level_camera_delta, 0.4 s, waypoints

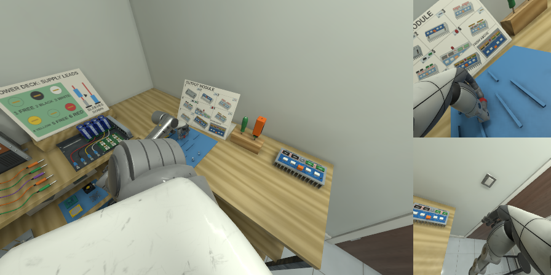R 473 255 106, 0 100 0, 89 0 46, 104, tips 9 -10 133, 25 112 135, 7 113 135, -11 113 131. L -151 643 656, 2 100 2, -69 2 -72, 1, tips 18 -39 122, 19 -64 123, 7 -47 75, -11 -44 66. Base. Head 63 45. Camera 661, 0 70 71, 100 0 0

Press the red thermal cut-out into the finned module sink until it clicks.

R500500500500500500500 L500498500500500500499t501484493i503516492m500500495r500498495 B500500500
